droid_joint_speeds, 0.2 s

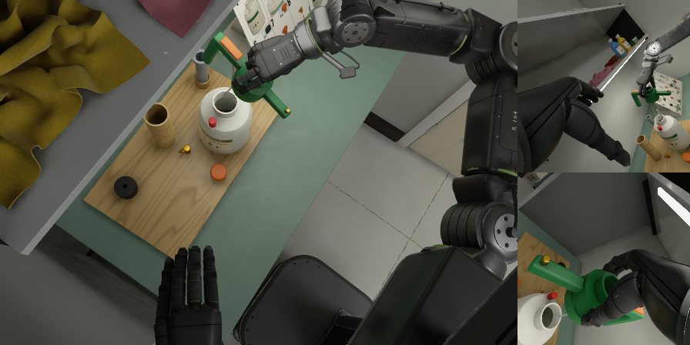R joints 104 71 -91 108 114 -48 -44, 528 -222 356, 41 10 -91, 28 93 23, 58, tips 13 1 106, 20 72 105, 5 72 105, -8 36 47, -18 35 43. L joints 136 76 -86 135 109 -46 25, 360 120 537, 37 -44 -82, -53 63 -57, 81, tips 13 10 103, 18 -89 104, 3 -90 105, -11 -90 102, -24 -88 86. Torso joints 775. Base. Camera 347 113 1039, 10 -28 -96, -80 -60 9

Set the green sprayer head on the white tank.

[0.01, -0.22, -0.03, -0.22, 0.06, -0.22, 0.09, 0.46, 0.000, 0.000, 0.000, 0.000, 0.000, 0.000, 0.000, 0.000, 0.000, 0.000, 0.000, 0.000, 0.000, 0.000, 0.000, 0.00, 0.00, 0.00, 0.00, 0.00, 0.00, -0.01, 0.00, 0.000, 0.000, 0.000, 0.000, 0.000, 0.000, 0.000, 0.000, 0.000, 0.000, 0.000, 0.000, 0.000, 0.000, 0.000, 0.000, 0.000, 0.000, 0.00]
